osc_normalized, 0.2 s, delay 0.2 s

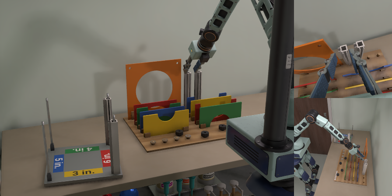R 757 -23 229, 70 0 -72, 0 -100 -1, 37. Base. Camera -801 680 696, 90 -28 -33, -31 -95 -2

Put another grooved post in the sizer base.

[0.080, -0.002, -0.082, 0.000, 0.000, 0.000, 0.46, 0.000, 0.000, 0.000]
